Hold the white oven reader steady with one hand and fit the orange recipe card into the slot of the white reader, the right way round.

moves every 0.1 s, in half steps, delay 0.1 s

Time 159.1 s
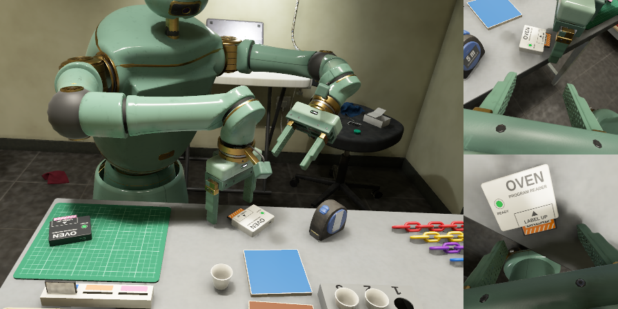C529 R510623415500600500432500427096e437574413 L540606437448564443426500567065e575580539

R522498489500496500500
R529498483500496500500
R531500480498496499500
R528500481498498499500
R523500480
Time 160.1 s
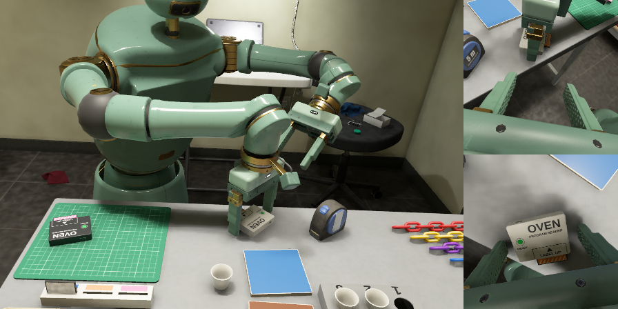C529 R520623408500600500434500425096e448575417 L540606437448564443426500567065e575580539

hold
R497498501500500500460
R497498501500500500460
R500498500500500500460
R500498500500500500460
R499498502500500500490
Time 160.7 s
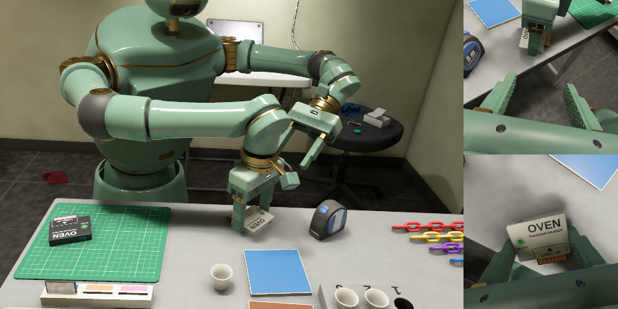C529 R520623407500600500434500425069e448575417 L540606437448564443426500567065e575580539

R499498502500500500490
R499496502500500500490
R499492502
R497488501500504500500
R498484499500512500500
R499486497498526499500
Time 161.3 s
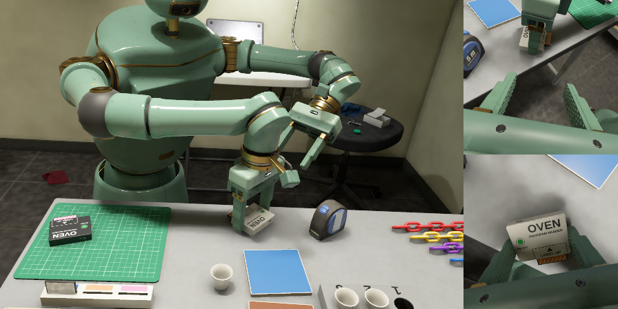C529 R520622408500600500433500426069e448575417 L540606437448564443426500567065e575580539

R499490497498538499500
R496496498500550500500
R496498495500560500500
R496498495500564500500
R496496495500566500500
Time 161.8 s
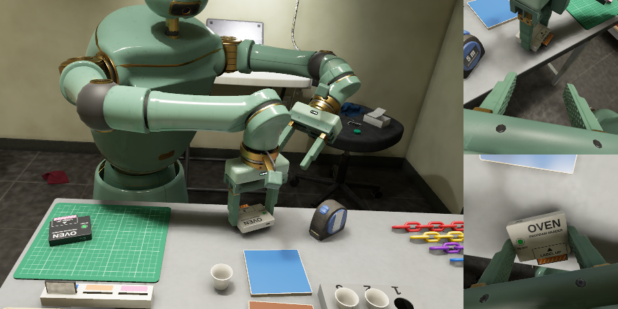C529 R520621406500600500408500461069e448571418 L540606437448564443426500567065e575580539

R496498495500562500500
R496502495500556500500
R497504496500544500500
R496506498498532499500
R498506499498518499500
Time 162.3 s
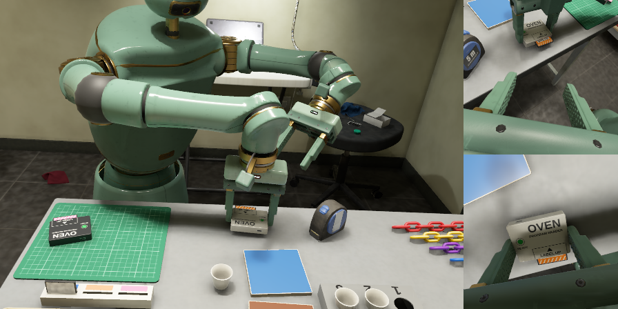C529 R519622405500600500400500509069e448568418 L540606437448564443426500567065e575580539

R497506501
R499506502
R499504502500500500500
hold
hold
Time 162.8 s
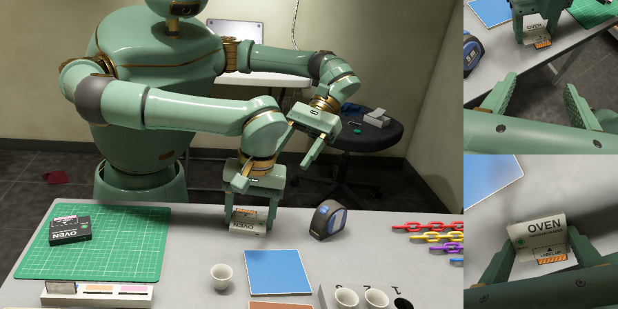C529 R519623405500600500401500514069e447569418 L540606437448564443426500567065e575580539

hold
R499500502500500500525
hold
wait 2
R497488501
R497470501
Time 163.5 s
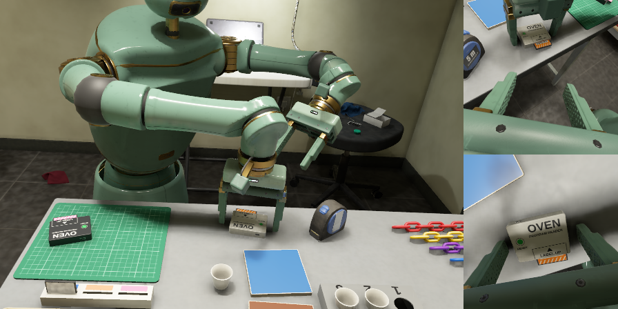C529 R519623405500600500401500514094e447569418 L540606437448564443426500567065e575580539

R487450504
R470436511
R453434517
R446436518
R449444517
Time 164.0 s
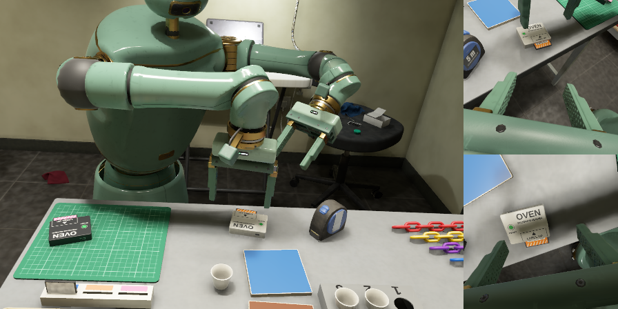C529 R512610407500600499401500514094e441561417 L540606437448564443426500567065e575580539

R454454515
R467468512
hold
hold
hold
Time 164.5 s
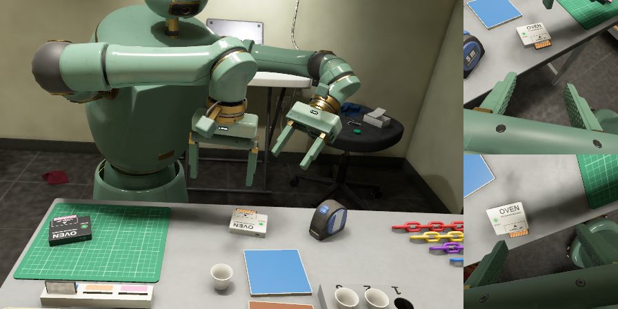C529 R504602410500600499401500514094e432555417 L540606437448564443426500567065e575580539

hold
hold
hold
hold
hold
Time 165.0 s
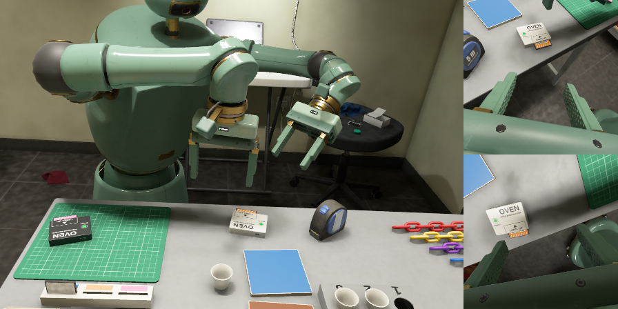C529 R504602410500600500401500514094e432555417 L540606437448564443426500567065e575580539

hold
hold
hold
hold
hold
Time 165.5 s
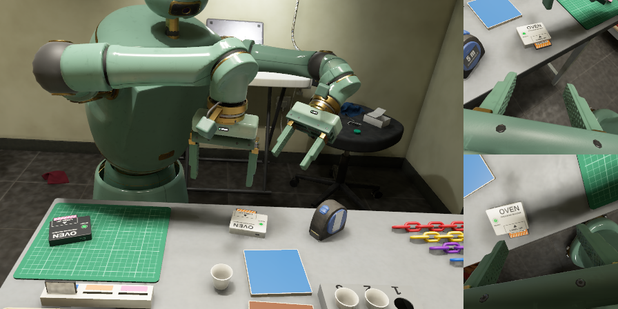C529 R504602410500600500401500514094e432555417 L540606437448564443426500567065e575580539

done
